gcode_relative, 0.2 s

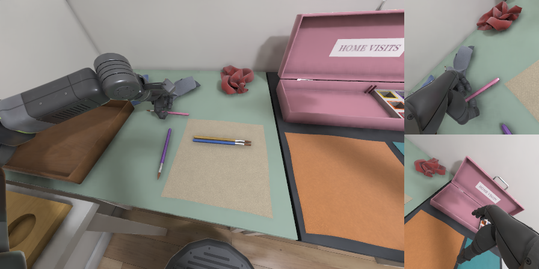R 503 -331 973, 0 0 -100, 100 0 0, 96, tips 15 -12 123, 21 106 124, 4 106 125, -13 107 122, -28 104 102. L 595 235 784, 0 0 -100, -100 3 0, 9, tips 18 -30 106, 18 -64 108, 6 -44 74, -10 -40 66, -22 -39 60. Base. Head 12 32. Camera 260 18 1117, 59 17 -79, 19 -98 -7

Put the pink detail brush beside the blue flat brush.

T2 G91 G1 X-0.1 Y0.2 Z-4.8 A0.0 B0.0 C0.0 S9.9
